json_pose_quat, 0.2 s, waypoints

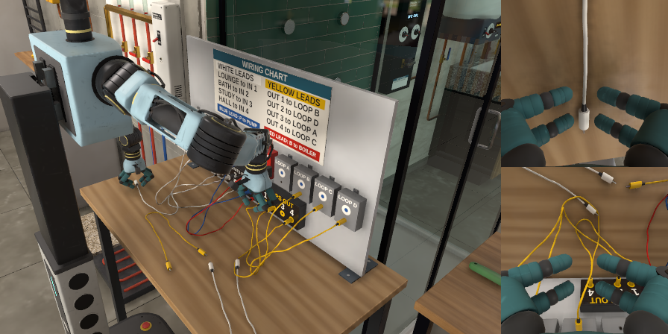R 359 -340 204, 4 0 -100, 0 100 0, 25, tips 19 -20 109, 19 21 109, -19 20 109, -19 -20 109. L 255 294 4, -1 -2 -100, -97 24 0, 24, tips 19 21 110, 19 -20 109, -19 -20 109, -19 20 109. Base. Camera -268 -1089 884, 55 68 -49, 78 -62 1
{"right": {"position": [0.359, -0.340, 0.204], "rotation": [0.021, 0.001, 1.000, 0.002], "gripper": 0.025, "thumb": [0.019, -0.020, 0.109], "index": [0.019, 0.021, 0.109], "middle": [-0.019, 0.020, 0.109], "ring": [-0.019, -0.020, 0.109]}, "left": {"position": [0.255, 0.294, 0.004], "rotation": [0.009, 0.615, -0.789, 0.006], "gripper": 0.024, "thumb": [0.019, 0.021, 0.110], "index": [0.019, -0.020, 0.109], "middle": [-0.019, -0.020, 0.109], "ring": [-0.019, 0.020, 0.109]}, "base": [0.000, 0.000, 0.000]}

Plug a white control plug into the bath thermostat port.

{"right": {"position": [0.359, -0.341, 0.204], "middle": [-0.019, 0.021, 0.108]}, "left": {"position": [0.255, 0.294, -0.009], "rotation": [0.008, 0.615, -0.789, 0.006], "thumb": [0.019, 0.021, 0.109], "middle": [-0.019, -0.020, 0.110]}, "base": [0.000, 0.000, 0.001]}
